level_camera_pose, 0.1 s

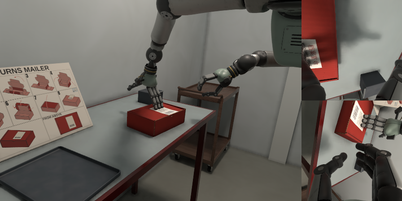R 268 244 1078, -77 63 8, -63 -78 5, 20, tips 0 -20 145, 23 18 146, 0 18 147, -23 17 146. L -19 314 1094, -17 97 15, -75 -23 62, 126, tips 0 103 125, 23 -102 129, 0 -103 129, -23 -102 129. Base. Camera 407, 2 28 96, 100 -6 0
R567561520423563508437422505020t500500500i500500500m500500500r500500500 L495578524483597515425477562126t500500500i500500500m500500500r500500500 B500500500

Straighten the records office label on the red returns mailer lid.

Rt500499500 L495580524482597515425476562126i500499500m500501500
